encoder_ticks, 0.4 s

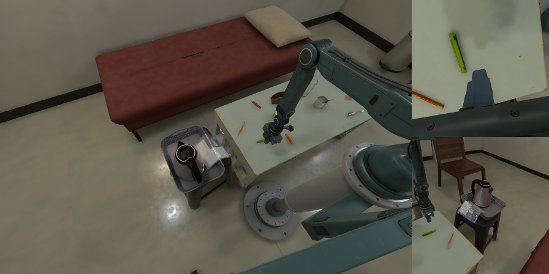R joints 6 93 98 0 -11 91, 332 -34 80, 0 0 -100, -99 12 0, 0. Camera 79 472 947, 43 -21 -88, -43 -90 0
2115,3104,3164,2049,1927,3086,0

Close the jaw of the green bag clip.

2144,3120,3118,2050,1958,3064,0
